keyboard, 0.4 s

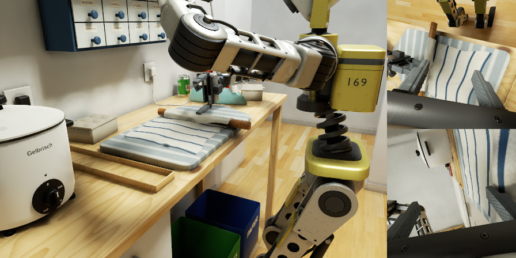R 14 260 1094, -51 17 -85, 9 98 15, 109. L 1 78 863, 34 90 27, -44 41 -80, 70. Base. Camera 380, 0 33 94, 100 1 0

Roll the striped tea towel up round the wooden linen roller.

R> a27 f1 s46
